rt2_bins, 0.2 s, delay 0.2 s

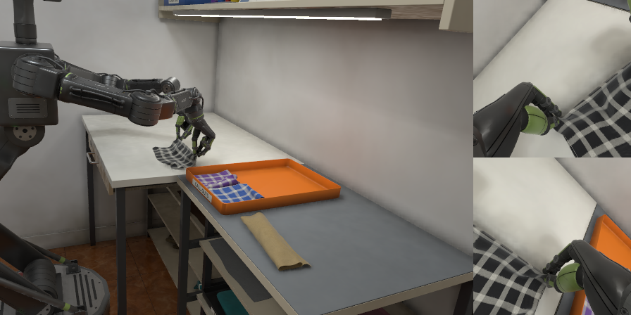R 584 -115 853, -27 -2 -96, 96 4 -27, 0, tips 15 38 125, 25 49 125, 7 51 126, -10 43 56, -22 42 51. L 586 113 851, -29 0 -96, -95 11 29, 0, tips 13 -39 125, 24 -49 125, 5 -51 125, -10 -43 56, -22 -42 51. Base. Camera 68 -1512 1318, 42 86 -30, 91 -42 7

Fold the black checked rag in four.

0 134 128 121 129 130 128 255 128 128 128 128 128 128 128 128 128 128 128 128 128 128 128 134 127 122 128 130 128 255 128 128 128 128 128 128 128 128 128 128 128 128 128 128 128 128 128 128
